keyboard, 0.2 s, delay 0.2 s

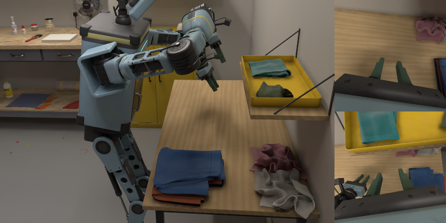R 215 484 1468, 43 90 2, 3 1 -100, 45. L 217 703 1665, 50 85 -17, -32 0 -95, 34. Base. Camera 1717, -2 45 89, 100 4 0

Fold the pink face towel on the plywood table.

R> a5 f42 s4 q1 l1 x7 L> d3 f5 s4 l1
